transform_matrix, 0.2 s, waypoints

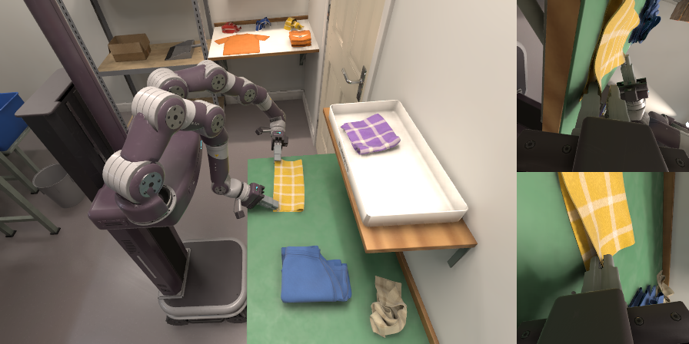R 381 4 784, 81 -5 -58, 58 -6 81, 4. L 407 244 784, -7 -96 -29, 11 -29 95, 13. Base. Camera 371 -630 1653, -4 68 -73, 100 -2 -7
right matrix: 0.071 0.581 0.811 0.381 0.997 -0.059 -0.046 0.004 0.021 0.812 -0.584 0.784; gripper: 0.004
left matrix: 0.991 0.112 -0.072 0.407 -0.037 -0.293 -0.956 0.244 -0.128 0.950 -0.286 0.784; gripper: 0.013
base: 0.000 0.000 0.000

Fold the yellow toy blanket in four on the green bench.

right matrix: 0.071 0.578 0.813 0.381 0.997 -0.060 -0.045 0.004 0.022 0.814 -0.581 0.784; gripper: 0.013
left matrix: 0.991 0.110 -0.072 0.407 -0.037 -0.293 -0.956 0.244 -0.126 0.950 -0.286 0.784
